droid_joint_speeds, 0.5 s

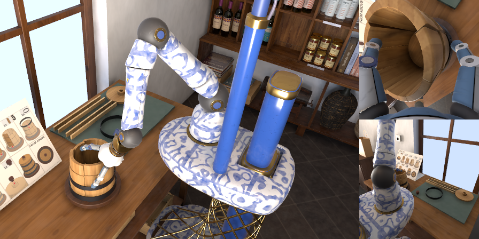R joints -37 39 31 130 -96 47 -31, 343 310 138, 55 0 -84, -84 1 -55, 142, tips 0 -87 144, 68 39 147, -68 39 147. Torso joints 591. Base. Camera -247 978 1049, 32 -73 -61, -88 -47 10

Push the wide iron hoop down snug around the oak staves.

[0.07, 0.00, -0.02, -0.05, 0.03, -0.07, -0.12, 0.00, 0.000, 0.000, 0.000, 0.000, 0.000, 0.000, 0.000, 0.000, 0.000, 0.000, 0.000, 0.000, 0.000]
